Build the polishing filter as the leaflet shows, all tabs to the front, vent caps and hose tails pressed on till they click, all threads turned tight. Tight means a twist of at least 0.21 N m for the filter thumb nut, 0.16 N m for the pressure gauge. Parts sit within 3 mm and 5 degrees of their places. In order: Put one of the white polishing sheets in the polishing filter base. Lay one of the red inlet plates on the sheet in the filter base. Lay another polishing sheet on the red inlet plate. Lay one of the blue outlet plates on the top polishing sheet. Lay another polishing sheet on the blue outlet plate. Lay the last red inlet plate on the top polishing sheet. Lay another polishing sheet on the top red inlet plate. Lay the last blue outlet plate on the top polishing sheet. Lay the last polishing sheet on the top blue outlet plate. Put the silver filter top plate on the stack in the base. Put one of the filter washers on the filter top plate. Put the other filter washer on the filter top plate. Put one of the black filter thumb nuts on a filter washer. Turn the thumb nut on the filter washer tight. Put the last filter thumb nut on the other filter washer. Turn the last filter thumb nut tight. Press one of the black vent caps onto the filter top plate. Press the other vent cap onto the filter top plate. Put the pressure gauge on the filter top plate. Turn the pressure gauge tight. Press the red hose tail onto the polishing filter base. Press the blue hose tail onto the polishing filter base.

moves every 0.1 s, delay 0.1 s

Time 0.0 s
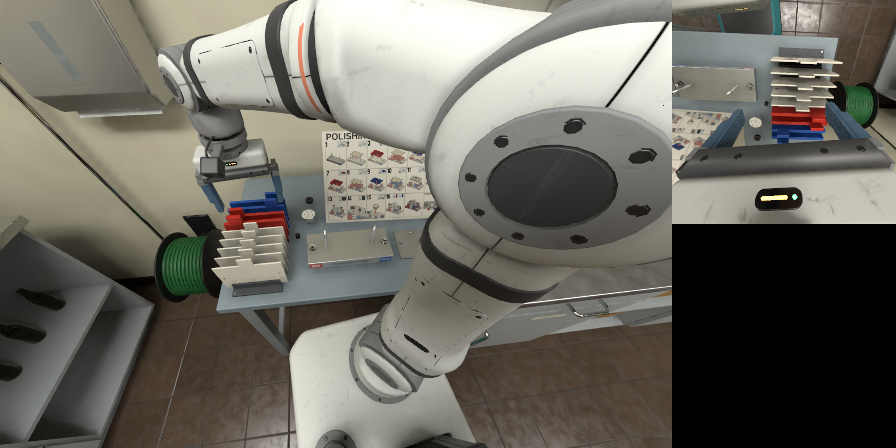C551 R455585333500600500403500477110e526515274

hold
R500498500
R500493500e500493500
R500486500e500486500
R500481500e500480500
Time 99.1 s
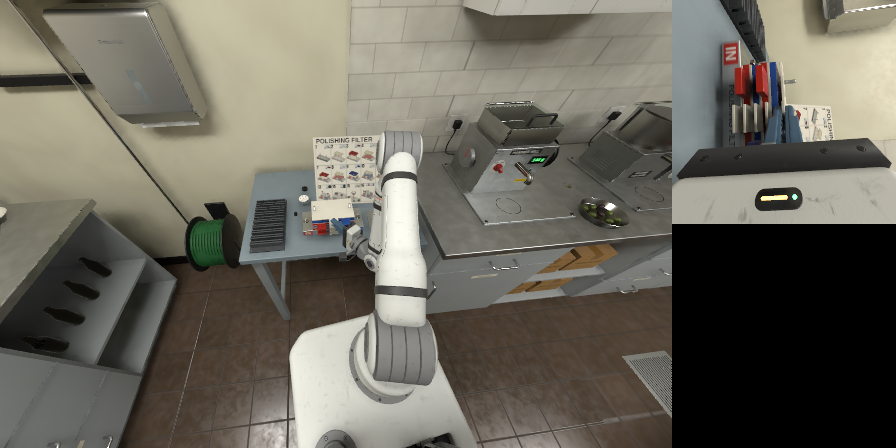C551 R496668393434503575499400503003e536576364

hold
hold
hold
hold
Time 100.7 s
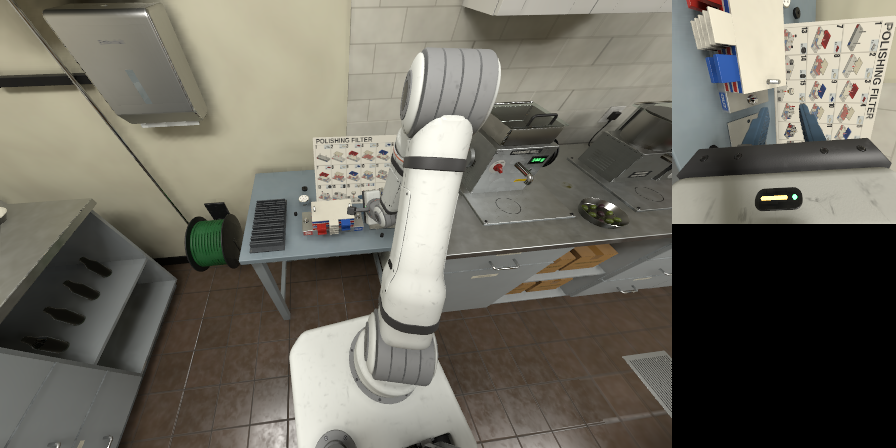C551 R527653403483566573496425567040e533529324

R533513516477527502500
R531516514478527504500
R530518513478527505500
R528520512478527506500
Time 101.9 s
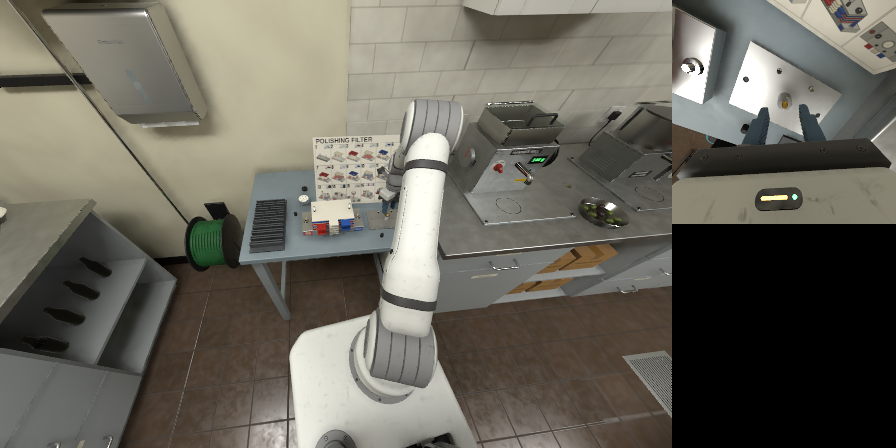C551 R556679416500600500581500559040e543554350

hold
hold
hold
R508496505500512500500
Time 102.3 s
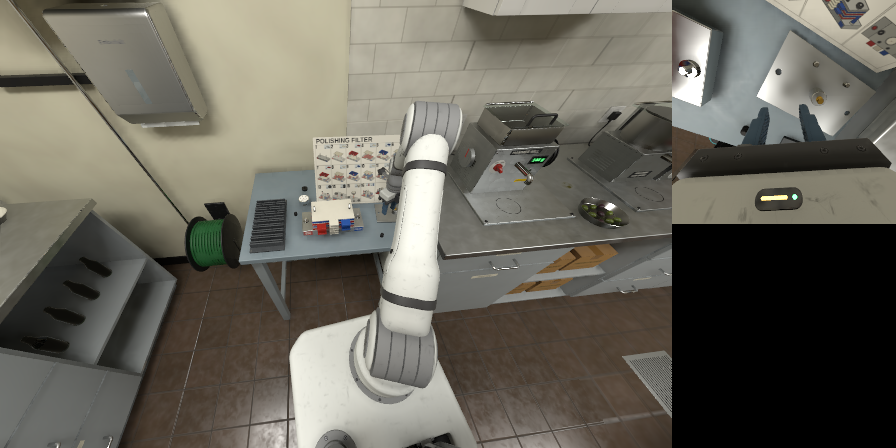C551 R556679416500600500581500558040e544555351

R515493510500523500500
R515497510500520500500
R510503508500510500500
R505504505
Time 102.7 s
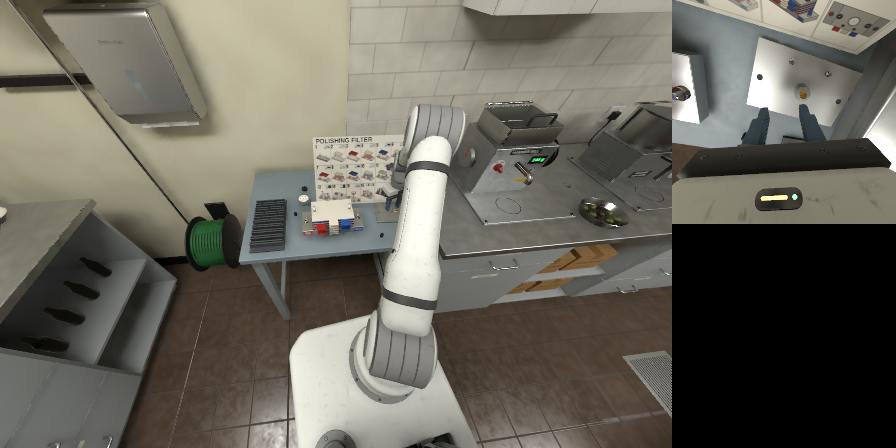C551 R561678419500600500593500537040e546557352

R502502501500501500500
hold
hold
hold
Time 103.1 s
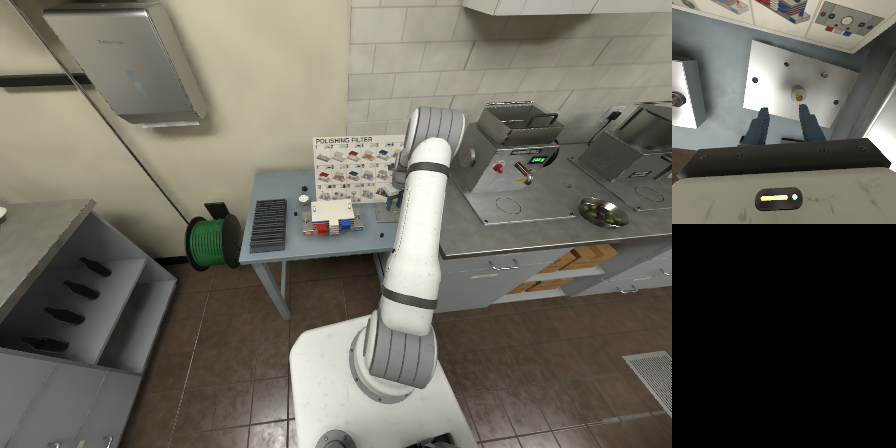C551 R562679420500600500594500535040e547558352

hold
R506497506
R512495512
R513499512
R508504508
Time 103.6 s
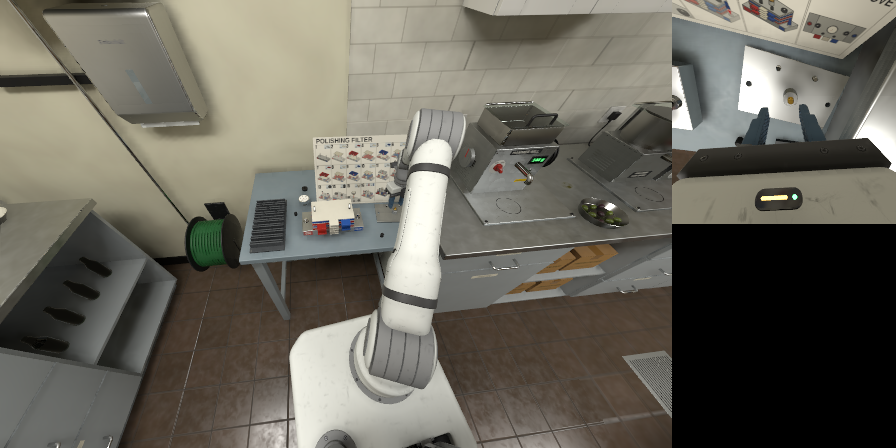C551 R566678424500600500594500535040e548560354

R504504503
hold
hold
hold
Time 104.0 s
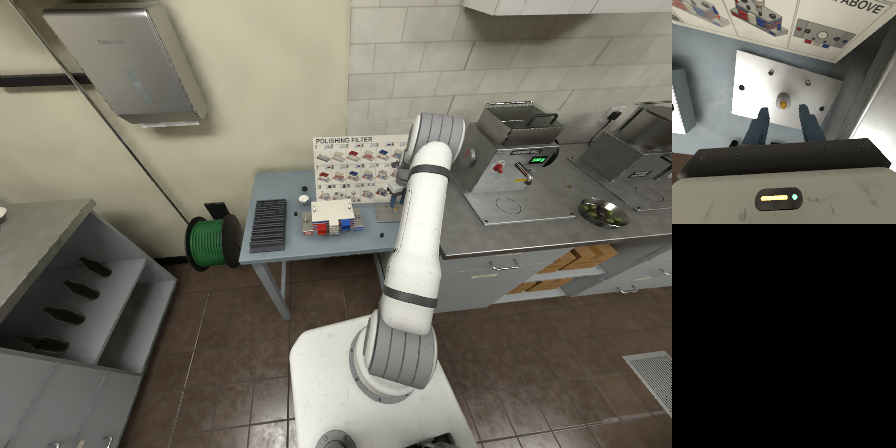C551 R567679425500600500594500535040e549562354

R499507500
R500515500
R500519500
R500518500
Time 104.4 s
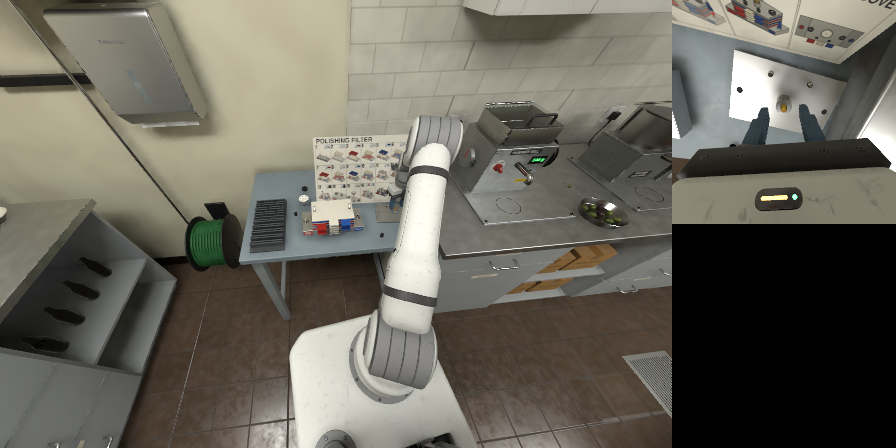C551 R567683424500600500594500535040e549564355

R500517499
R500517499
R500510500
R500504500
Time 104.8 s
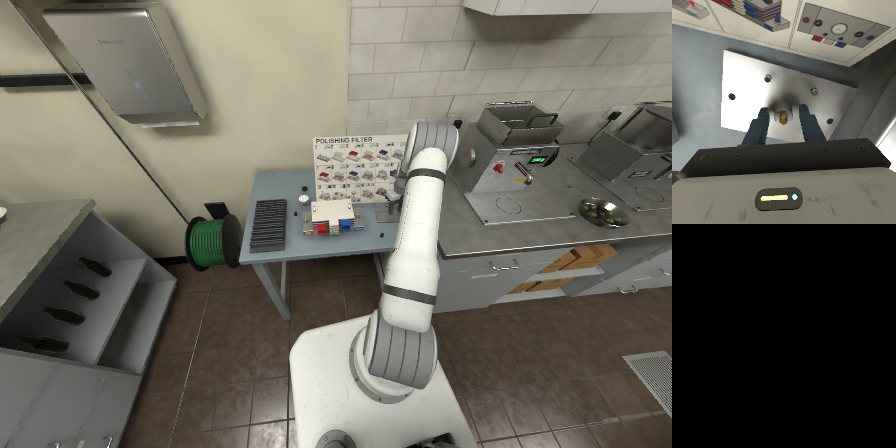C551 R567690424500600500594500535040e550569358

hold
R500499500500500500460
R500499500
hold
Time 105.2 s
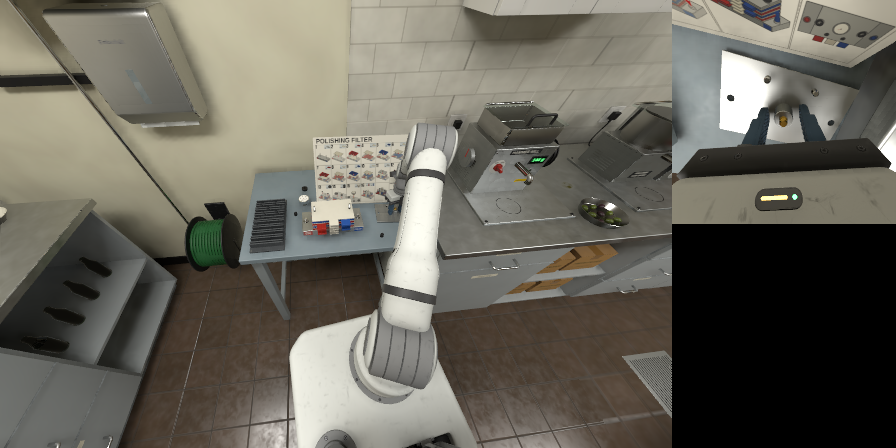C551 R567690425500600500594500535032e550569358

hold
hold
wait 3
R500488500
R500476500500498500500
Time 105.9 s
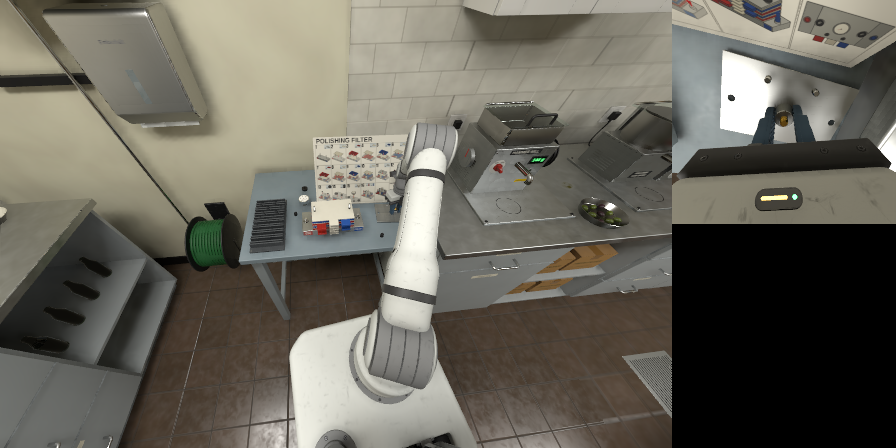C551 R567690425500600500594500535023e550569358

R499466502500489500500
R498463502500479500500
R497465503501474500500
R497467503501474500500
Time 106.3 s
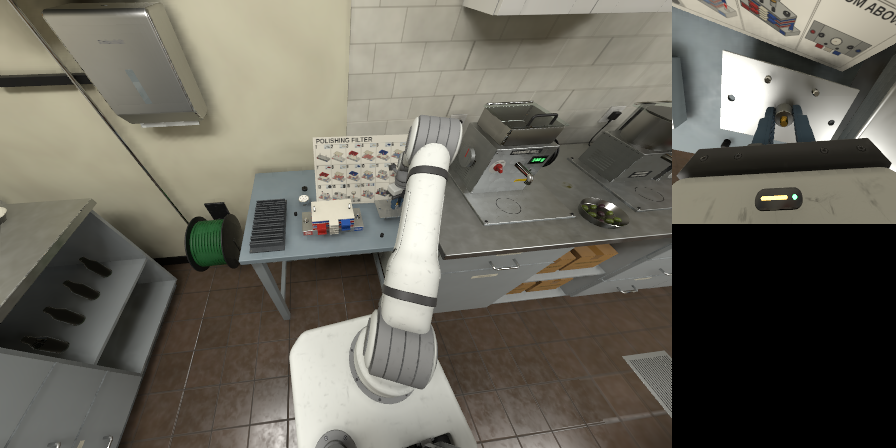C551 R566678425500600500584500554023e548561354

R496468501500474500500
R496468502500474500500
R496469502500474500500
R495471502500474500500
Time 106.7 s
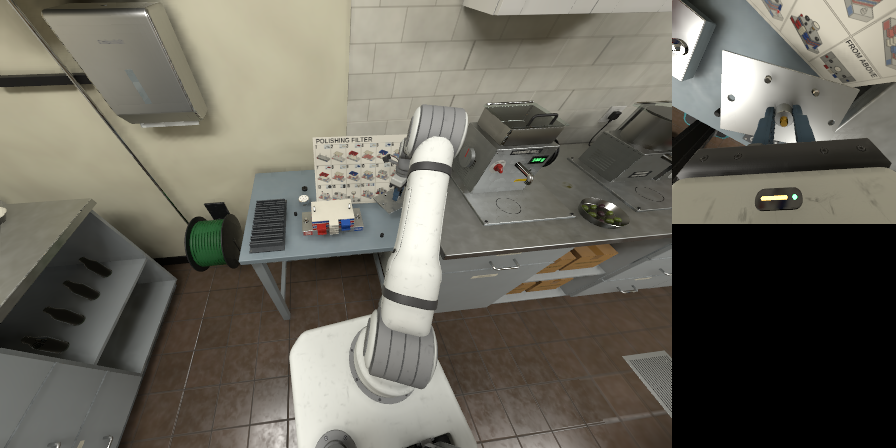C551 R565667426500600500561500580023e547556351

R493474501500474500500
R490478501500474500500
R488482501501474501500
R485486500500474501500
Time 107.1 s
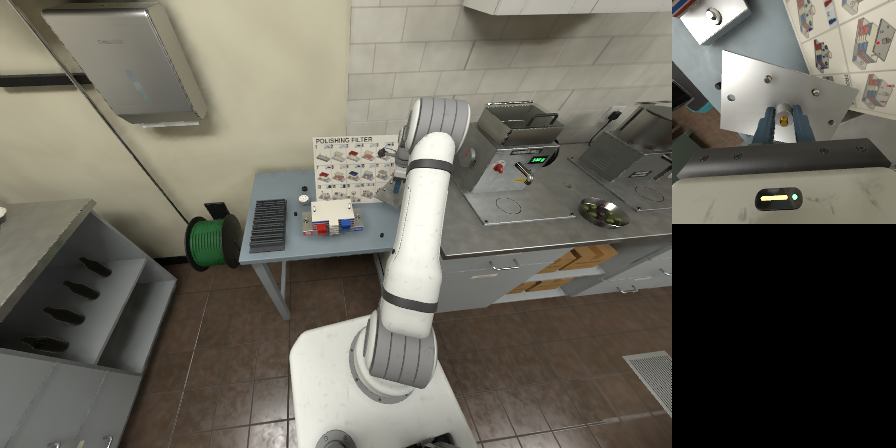C551 R561657427500600500520500598023e544551348

R482490499500474500500
R479493499500474500500
R478496499500474500500
R477497499500474500500
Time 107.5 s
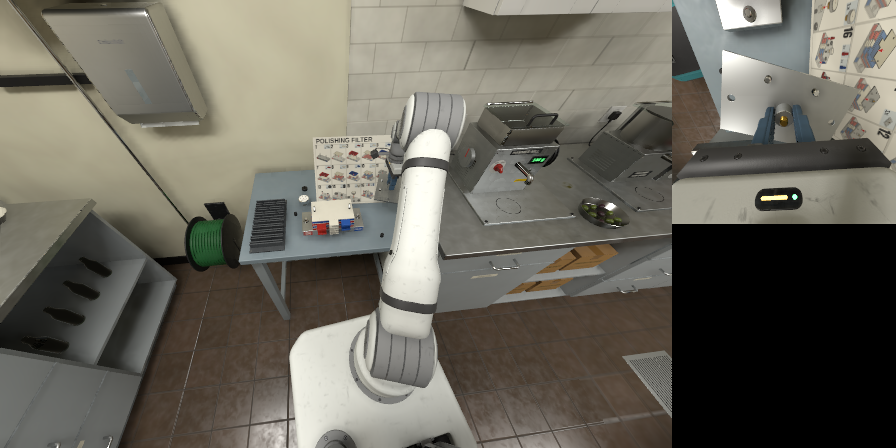C551 R555654427500600500486500599023e541550347

R477497499500474500500
R477496499500474501500
R478496499500474501500
R478496498500474500500
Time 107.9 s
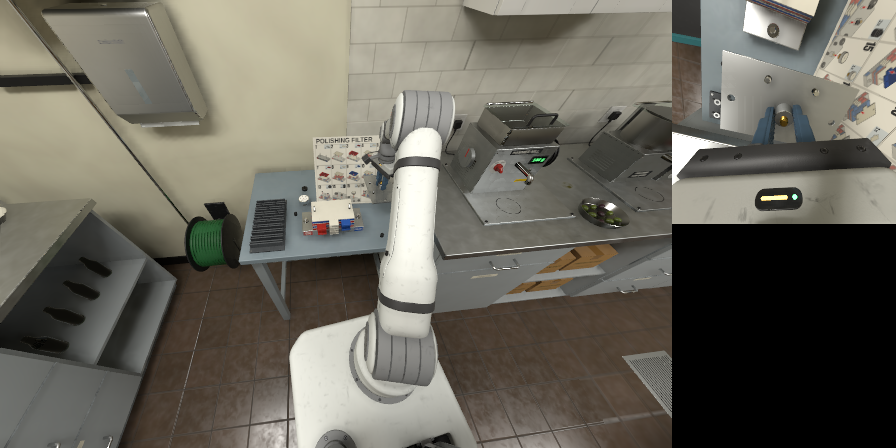C551 R545654427500600500449500586023e536549347

R477496498500474500500
R477496499500474500500
R478496499500474500500
R477497499500474500500
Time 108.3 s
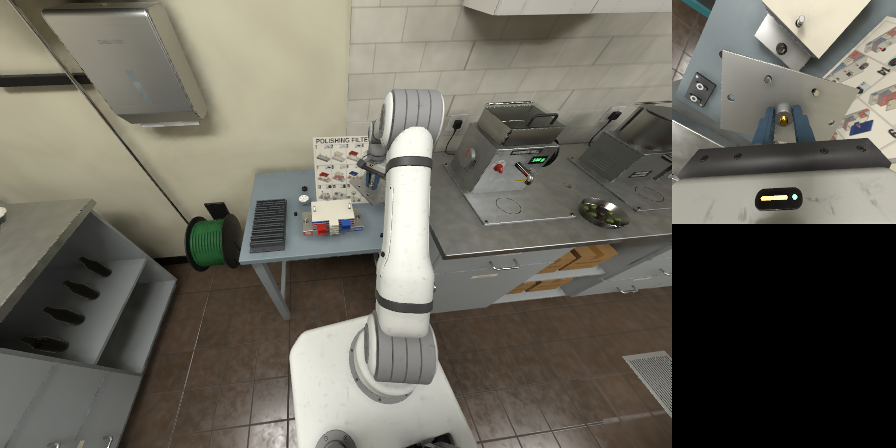C551 R535654426500600499419500559023e531548347

R477496499501474501500
R477496499500474501500
R478496499500474500500
R478497499500474500500
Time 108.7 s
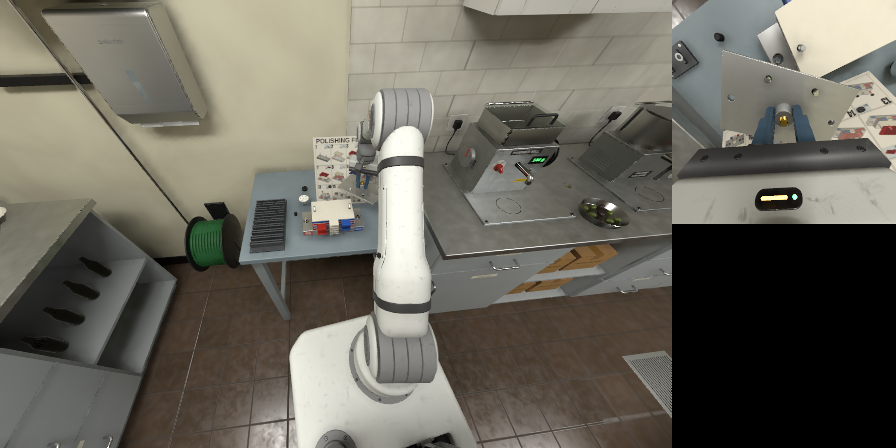C551 R524654426500600499402500519023e525548347

R478496498500474500500
R478496498500474500500
R477496499501474500500
R477497499500475501500
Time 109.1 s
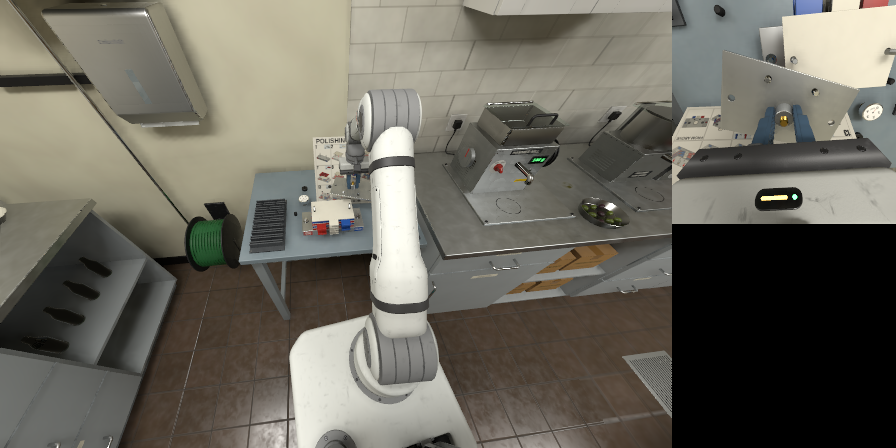C551 R516654426500600499401500484023e522548346

R481499498500482500500
R485501498500489500500
R491500498
hold
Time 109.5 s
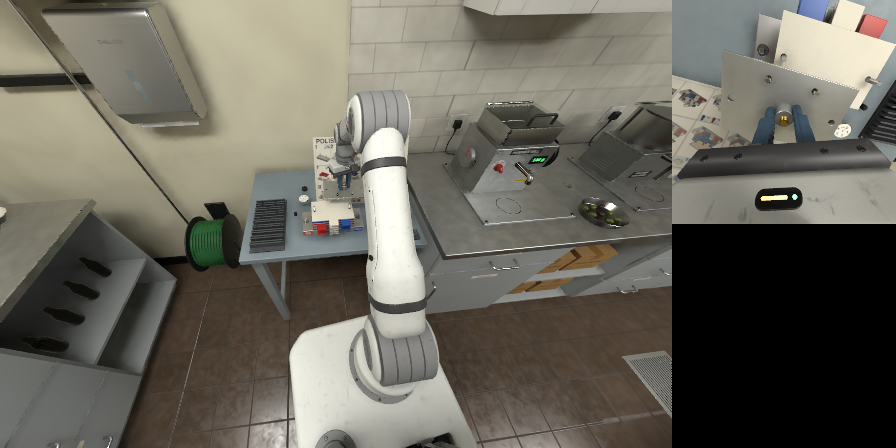C551 R507656426500600500410500456023e517549347

R501496499500500500500
R501496499
R499496498
R493497489
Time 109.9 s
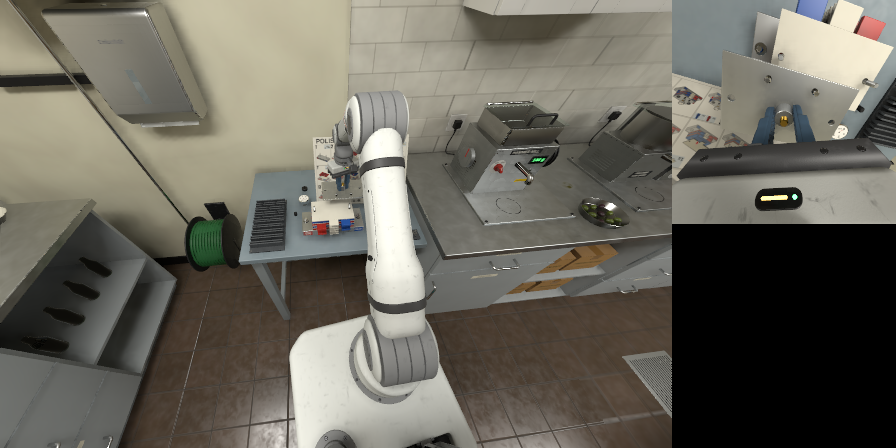C551 R506656426500600499410500456023e517549347

R487498479
R484498473501499500500
R484498473
R484499474
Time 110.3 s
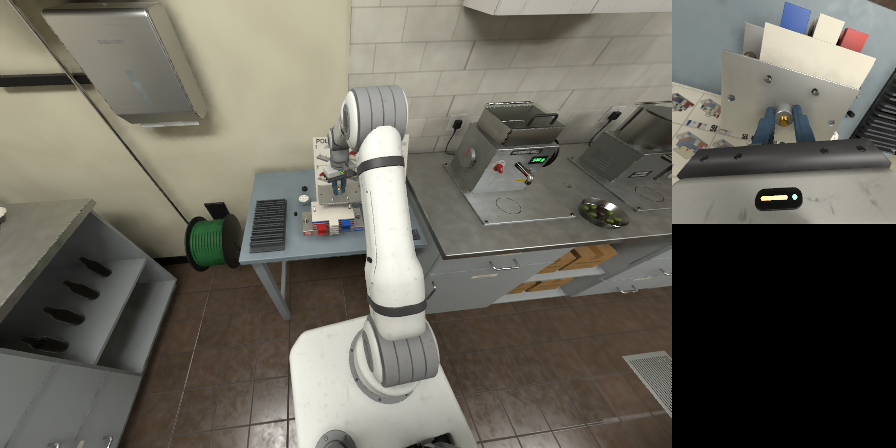C551 R502656419500600500410500456023e515545343

R485500476
R490502483
R496504492
R499504498
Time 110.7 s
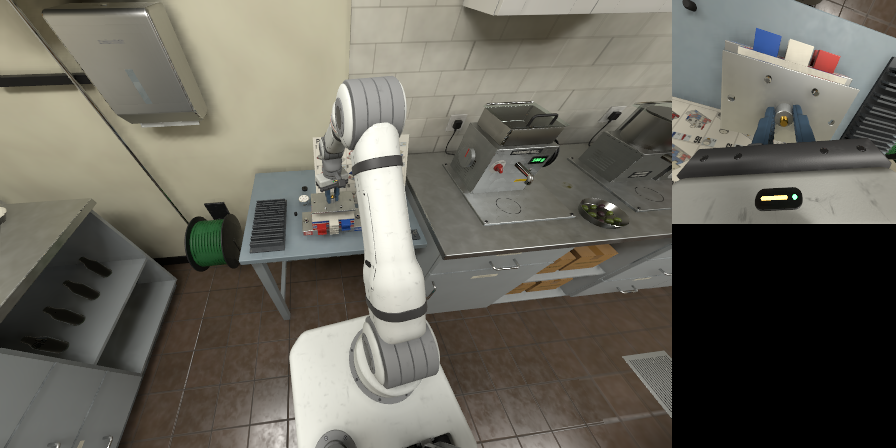C551 R496658409500600500411500455023e512542339

R499503499
R500501499
R500501499
R501500499
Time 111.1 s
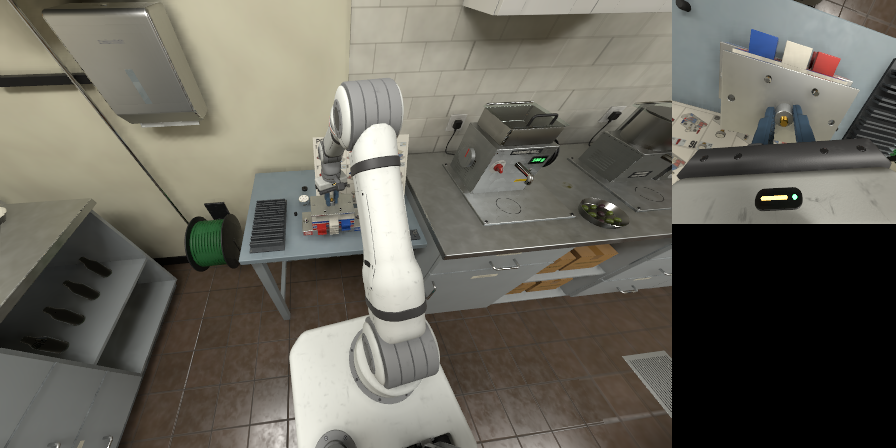C551 R495661409500600500411500455023e512543340

R500498499
hold
hold
hold
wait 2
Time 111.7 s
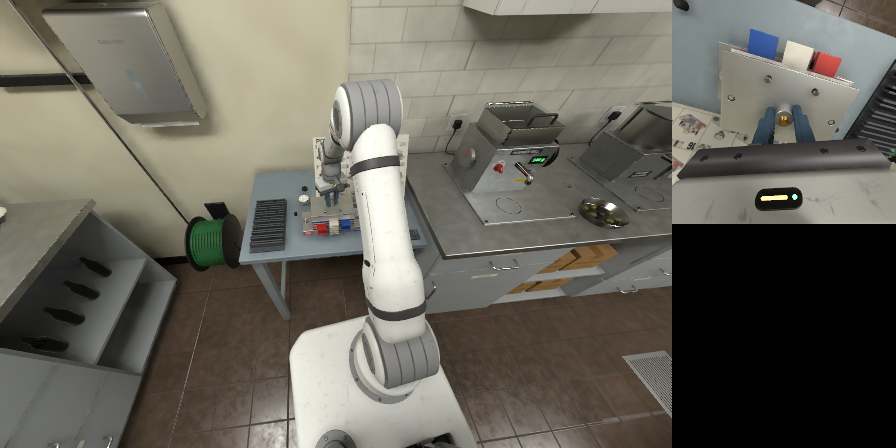C551 R495662409500600500411500455023e512543340

hold
R501503499
R501509499
R501511499
R500506500
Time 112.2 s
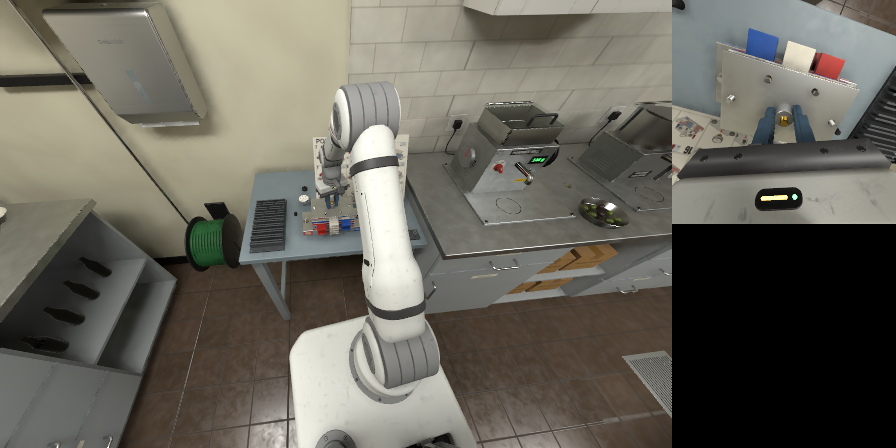C551 R495666409500600500411500455023e511545341

R500501499
hold
hold
R500500499499500500511
hold
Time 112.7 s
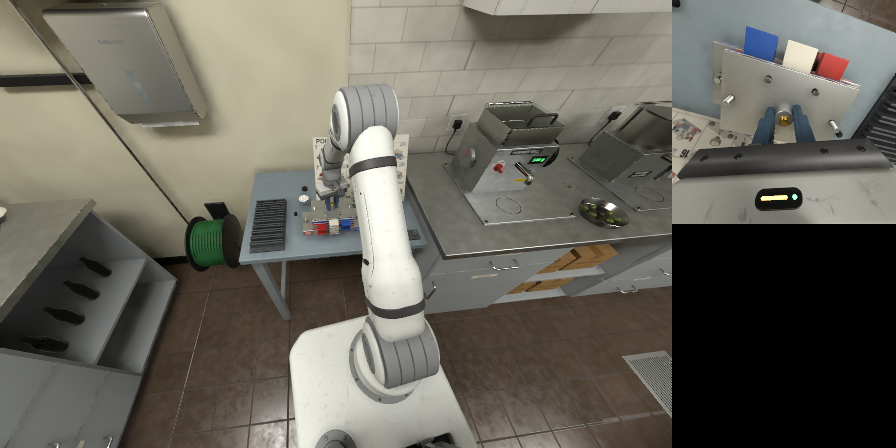C551 R495667409500600500411500455023e511545342

hold
hold
R500497500
R500478500
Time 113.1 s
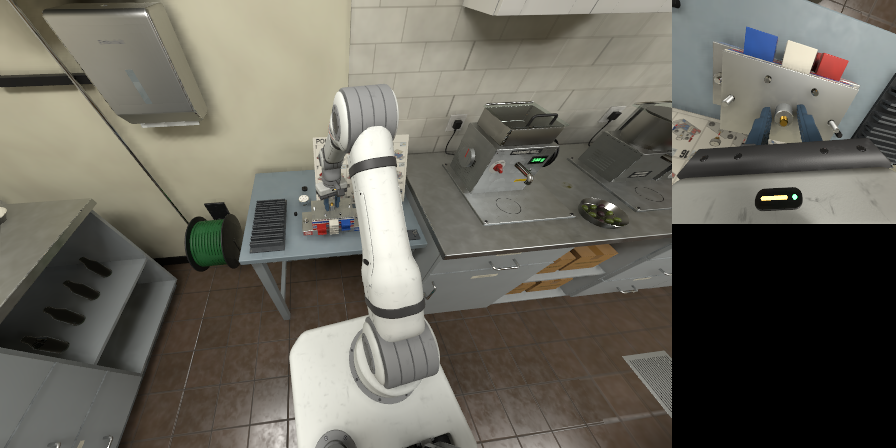C551 R495667409500600500411500455034e511546342

R500461500
R500468498
R500488499
hold
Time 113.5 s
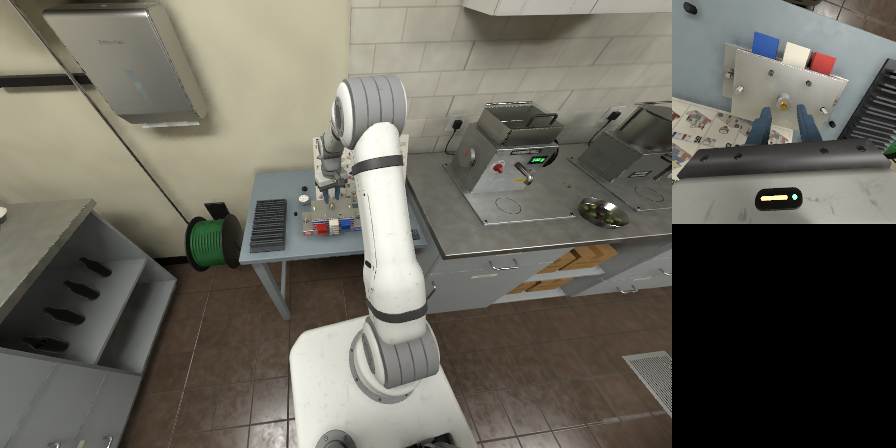C550 R495655409500600500411500455034e512540338

hold
hold
hold
R525500495500503500492
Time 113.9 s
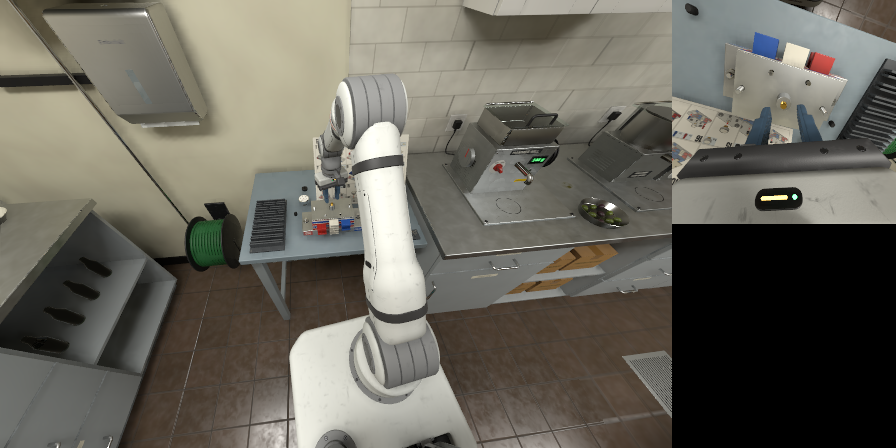C551 R495655409500600500411500455034e512540338

R550500490500506500500
R562501487501506500500
R560506487501506500500
R558512487500505499500
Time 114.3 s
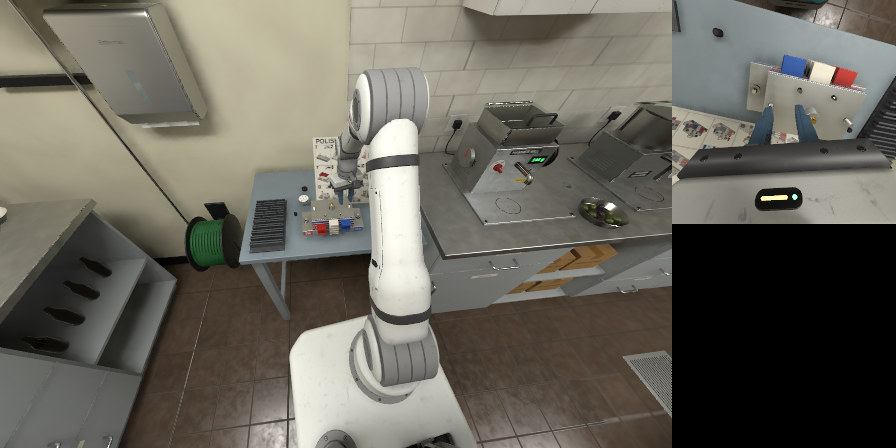C551 R512656406500600500408500461026e520537335

R558517487499505499500
R557521488500505500500
R555523488500505500500
R555524488500507499500
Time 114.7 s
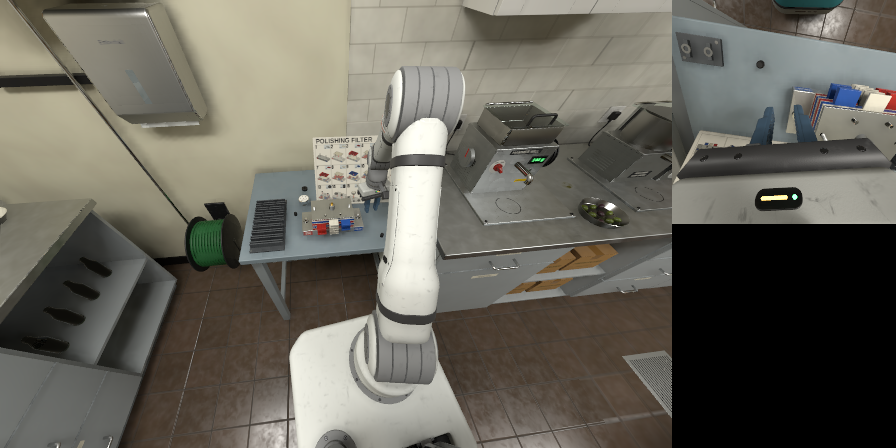C551 R537663400500600500405500468026e532538336

R555525488500509499500
R554526489500510499500
R550525490500511500500
R538522492500509500500
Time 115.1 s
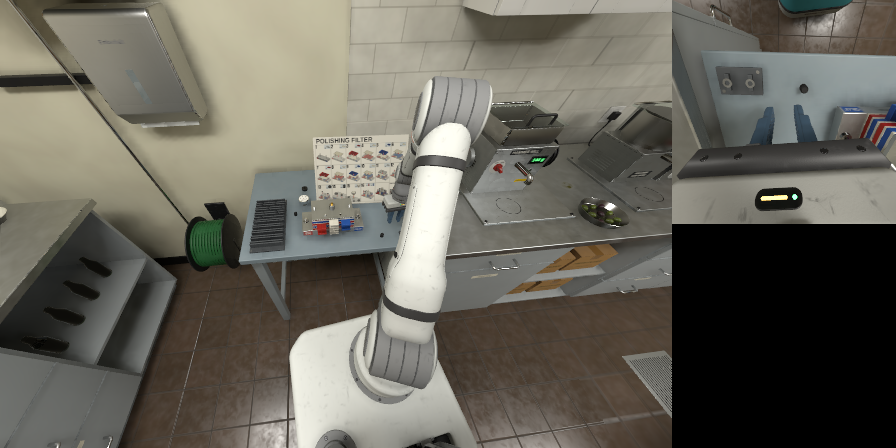C551 R560674395500600500402500480026e546543339

R524517494500505499500
R511510497500502499500
hold
hold
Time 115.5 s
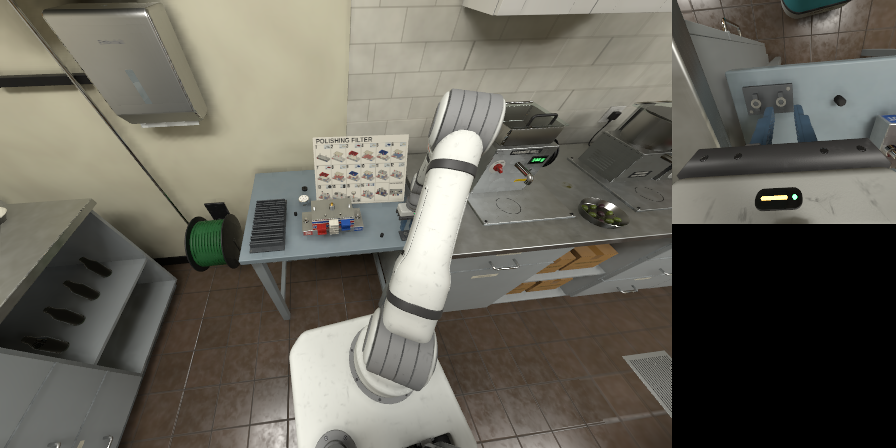C551 R572681393500600500401500489026e554547342

hold
hold
hold
R501506499
R502513498
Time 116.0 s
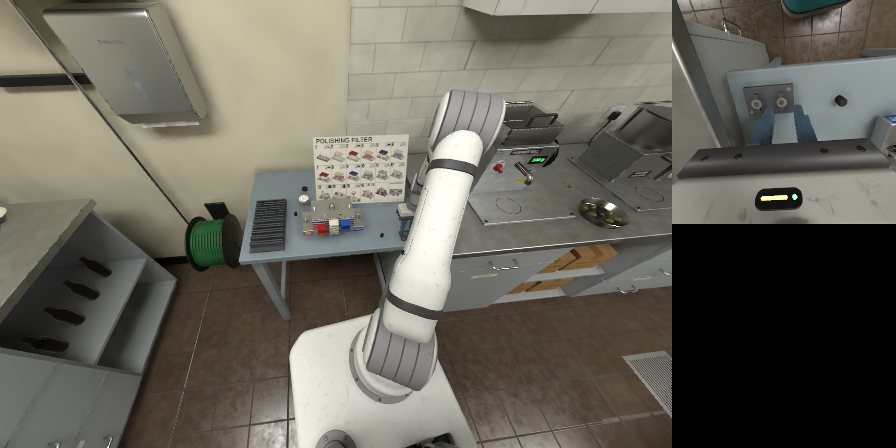C551 R572682393500600500401500489026e554548342

R503517498
R502516499
R500510499
R500503500
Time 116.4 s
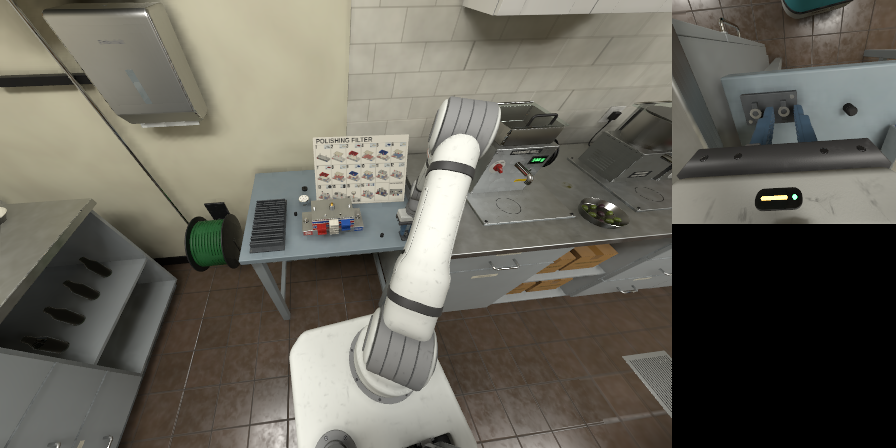C551 R573688392500600500401500489026e555552345

hold
R500500500500500500474
hold
hold
hold
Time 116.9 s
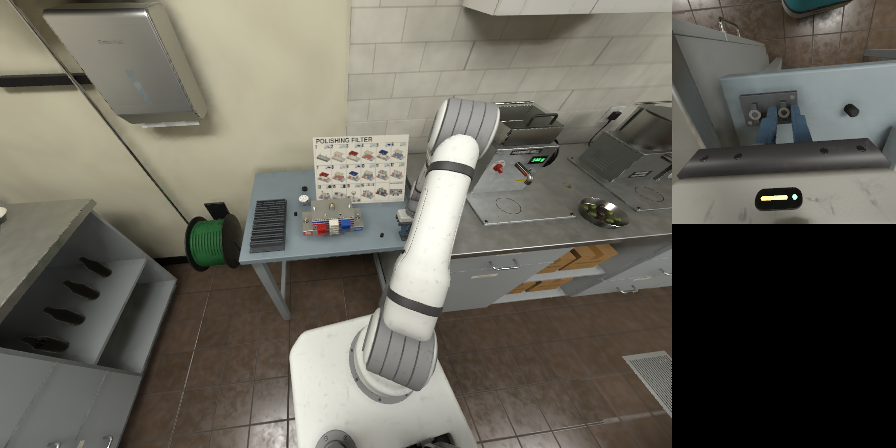C551 R573688392500600500401500489015e555552345

hold
hold
hold
R495501499500500501525
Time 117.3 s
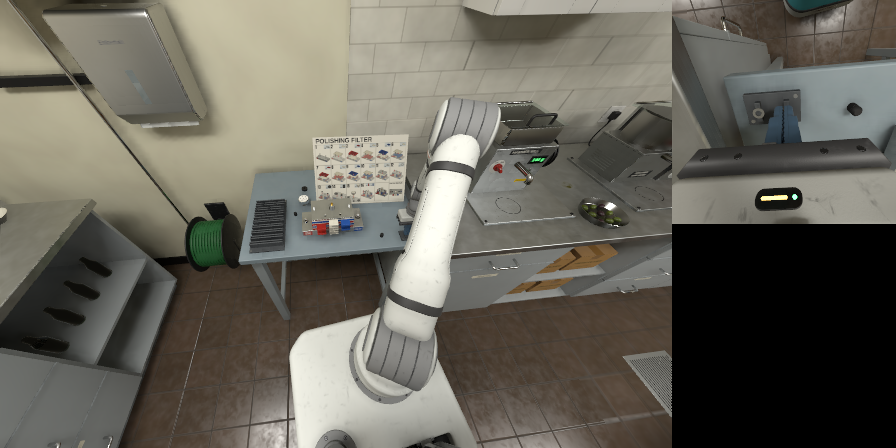C551 R574688392501600500401501489001e555552345

hold
hold
hold
R501500499
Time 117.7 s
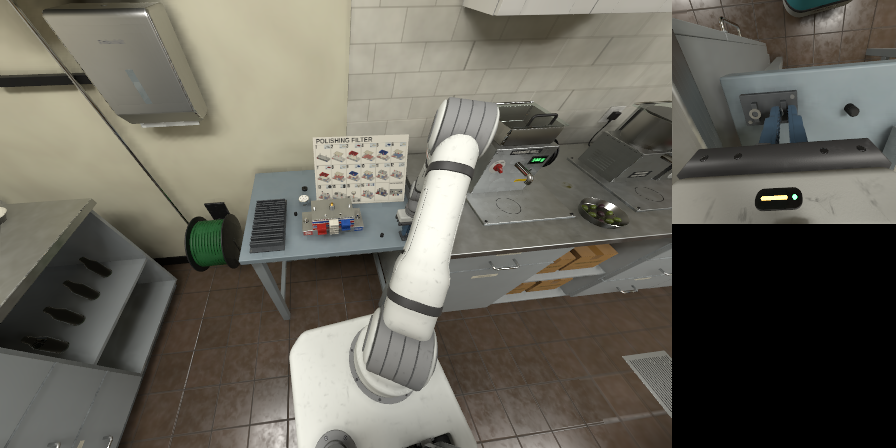C551 R573688392501600500401501489015e555552345

hold
hold
hold
hold
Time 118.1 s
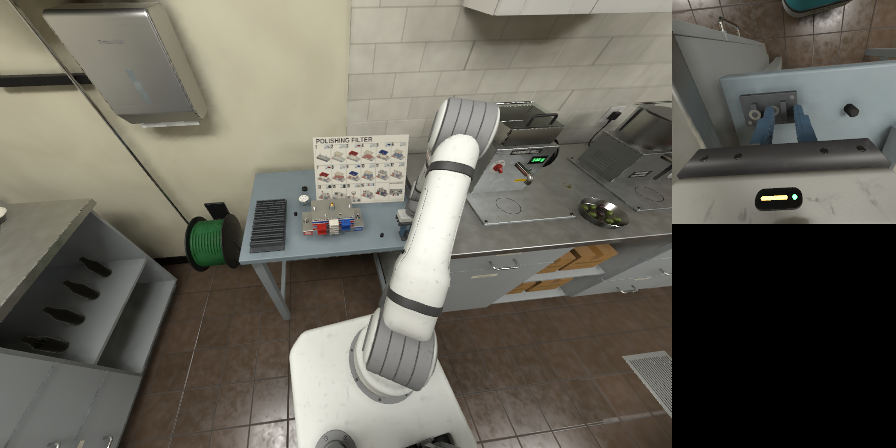C551 R573688392500600500401500489026e555552345

R500490500
R500481500
R500479500
R500485500
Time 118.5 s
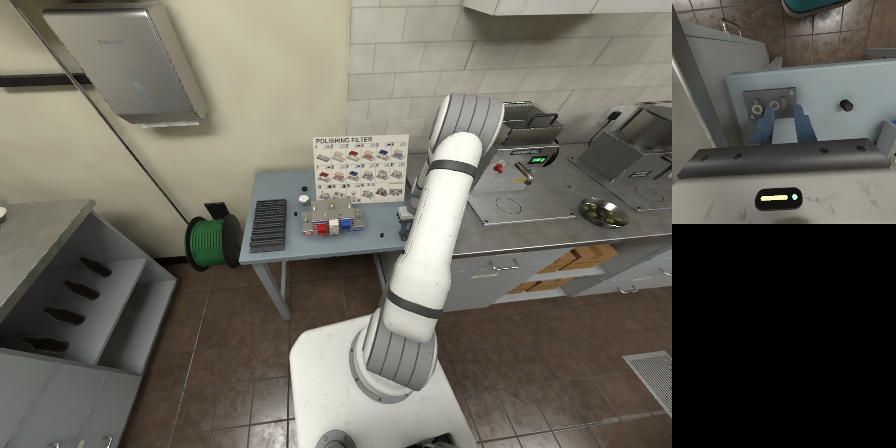C551 R573682392500600500401500489026e554548342

R500492500
hold
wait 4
R500500501
hold
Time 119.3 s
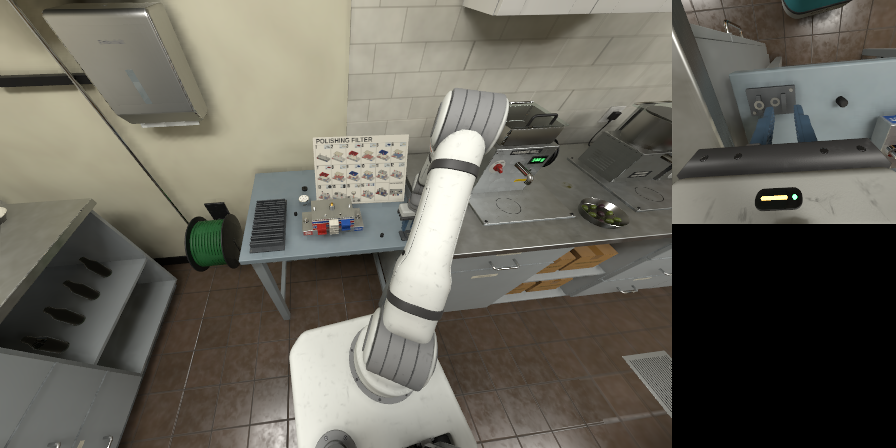C551 R573680392500600500401500489026e554547341

hold
hold
R502501500500518500500
R503503500500535500500
